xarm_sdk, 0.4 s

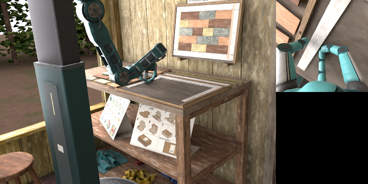R 456 34 22, 10 29 -95, -7 -95 -29, 26, tips 0 -50 152, 6 3 145, -7 4 146. Base. Camera -708 -1062 452, 67 68 -29, 69 -72 -8
arm.set_servo_cartesian([456.3, 34.1, 22.0, -162.8, -4.3, -5.3])
arm.set_gripper_position(152)
arm.move_thumb(0.0, -50.2, 152.4)
arm.move_index(5.8, 3.4, 145.1)
arm.move_middle(-6.7, 3.8, 145.6)
base.move(0.0, 0.0, 0.0)

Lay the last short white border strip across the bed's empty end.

arm.set_servo_cartesian([461.3, 50.9, 21.9, -161.8, -0.1, -5.2])
arm.set_gripper_position(67)
arm.move_thumb(0.0, -50.1, 152.4)
arm.move_index(0.7, -0.2, 141.5)
arm.move_middle(-2.9, 1.4, 143.3)
base.move(0.1, 0.0, 0.0)
